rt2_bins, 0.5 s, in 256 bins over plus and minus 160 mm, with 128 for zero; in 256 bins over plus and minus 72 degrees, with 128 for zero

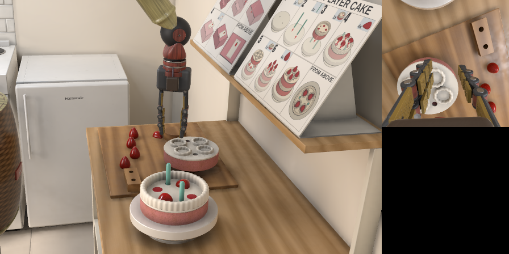R 615 112 1060, -1 -1 -100, -99 15 1, 44. Base. Camera 551 -1205 1611, 8 92 -38, 100 -7 4

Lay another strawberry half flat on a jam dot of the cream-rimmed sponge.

0 116 223 110 126 127 170 169 128 128 128
